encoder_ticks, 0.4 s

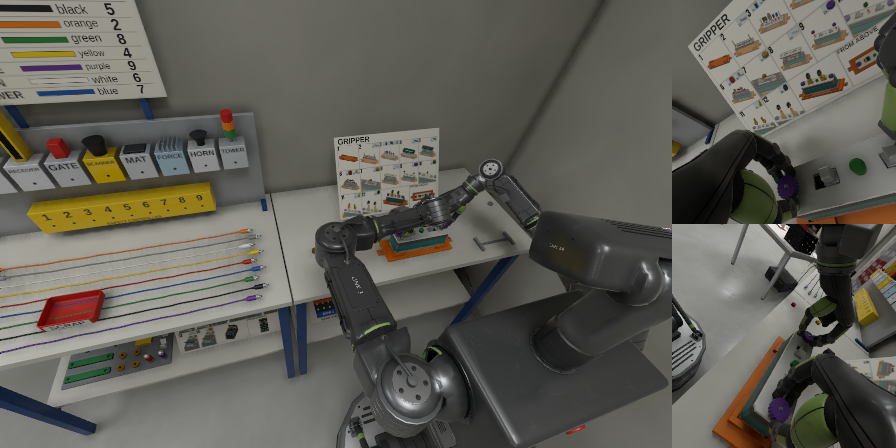R joints 61 38 -40 75 94 -97 -63, 518 -221 95, -2 0 -100, -5 100 1, 19, tips 14 29 124, 25 64 126, 6 63 125, -9 41 57, -21 41 51. L joints 87 6 -90 90 50 -93 96, 519 -49 95, 1 -1 -100, -97 -23 -1, 19, tips 14 -29 124, 24 -62 125, 6 -63 125, -9 -41 57, -21 -41 52. Torso joints 349. Base. Camera -40 387 815, 65 -24 -72, -29 -96 7
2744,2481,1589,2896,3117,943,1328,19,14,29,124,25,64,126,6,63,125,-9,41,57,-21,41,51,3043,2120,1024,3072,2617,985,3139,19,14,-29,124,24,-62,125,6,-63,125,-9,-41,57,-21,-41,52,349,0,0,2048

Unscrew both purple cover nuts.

2761,2464,1579,2863,3126,905,1257,26,14,26,125,25,68,126,6,67,125,-9,41,58,-21,40,52,3040,2093,1029,3042,2621,937,3189,26,15,-25,124,24,-66,125,6,-67,125,-9,-41,58,-22,-40,52,350,0,0,2048
